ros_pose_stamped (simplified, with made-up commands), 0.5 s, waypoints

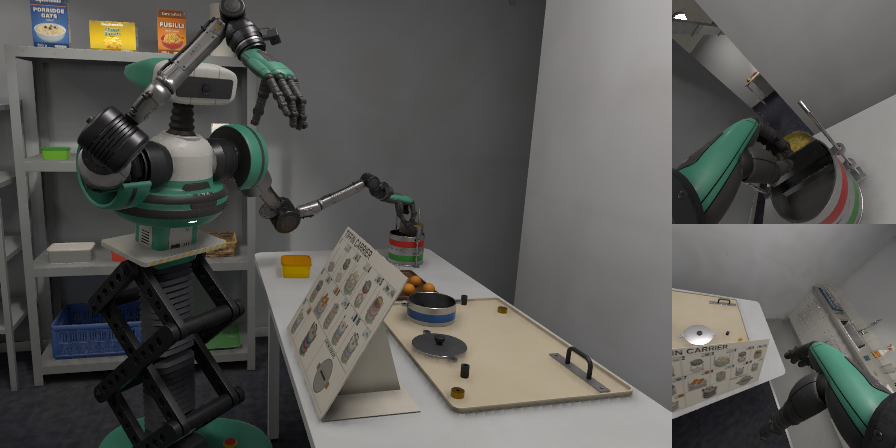R 495 -136 1275, 0 0 -100, 100 0 0, 96, tips 15 -12 123, 21 106 124, 4 106 125, -13 107 122, -28 104 102. L 313 808 893, 15 24 -96, -52 -81 -28, 0, tips 15 -41 125, 23 -55 125, 6 -55 125, -10 -43 56, -22 -41 51. Base. Camera 1206 -971 1312, -55 81 -21, 82 57 3
right_pose: {position: {x: 0.4946, y: -0.1362, z: 1.2748}, orientation: {x: -0.708, y: -0.707, z: 0.000, w: 0.000}}
right_gripper: {position: 0.0960}
right_thumb: {thumb_x: 0.0150, thumb_y: -0.0120, thumb_z: 0.1231}
right_index: {index_x: 0.0211, index_y: 0.1056, index_z: 0.1242}
right_middle: {middle_x: 0.0040, middle_y: 0.1063, middle_z: 0.1253}
right_ring: {ring_x: -0.0125, ring_y: 0.1067, ring_z: 0.1216}
right_little: {little_x: -0.0281, little_y: 0.1044, little_z: 0.1022}
left_pose: {position: {x: 0.3129, y: 0.8081, z: 0.8926}, orientation: {x: -0.950, y: 0.279, z: -0.037, w: 0.136}}
left_gripper: {position: 0.0000}
left_thumb: {thumb_x: 0.0153, thumb_y: -0.0414, thumb_z: 0.1246}
left_index: {index_x: 0.0234, index_y: -0.0550, index_z: 0.1251}
left_middle: {middle_x: 0.0065, middle_y: -0.0546, middle_z: 0.1250}
left_ring: {ring_x: -0.0101, ring_y: -0.0429, ring_z: 0.0557}
left_little: {little_x: -0.0218, little_y: -0.0414, little_z: 0.0509}
base: {forward: 0.0000, left: 0.0000, turn_left: 0.000}

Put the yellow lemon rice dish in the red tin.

right_pose: {position: {x: 0.4945, y: -0.1364, z: 1.2748}, orientation: {x: -0.708, y: -0.707, z: 0.000, w: 0.000}}
left_pose: {position: {x: 0.3141, y: 0.8093, z: 0.8818}, orientation: {x: -0.950, y: 0.279, z: -0.037, w: 0.137}}
left_thumb: {thumb_x: 0.0171, thumb_y: -0.0566, thumb_z: 0.1191}
left_index: {index_x: 0.0222, index_y: -0.0472, index_z: 0.1217}
left_middle: {middle_x: 0.0057, middle_y: -0.0459, middle_z: 0.1207}
left_ring: {ring_x: -0.0104, ring_y: -0.0424, ring_z: 0.0558}
left_little: {little_x: -0.0212, little_y: -0.0410, little_z: 0.0517}
